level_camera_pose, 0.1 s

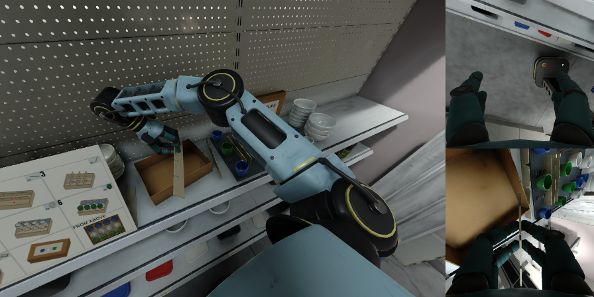R -169 366 391, 56 82 13, 80 -58 17, 0, tips 18 -6 130, 19 8 131, -19 8 131, -19 -6 129. L -519 420 -162, 0 100 0, 74 0 67, 112, tips 19 66 131, 19 -66 131, -19 -66 131, -19 66 131. Base. Head -42 43. Camera 544, 0 69 73, 100 0 0
R458591348556582513580442517000t500500500i500500500m500500500r500500500 L370605209500600500574500567112t500500500i500500500m500500500r500500500 B500500500 E500500

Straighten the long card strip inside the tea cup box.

R461591351549587494587451490000t500506498i500483491m500485492r500510496
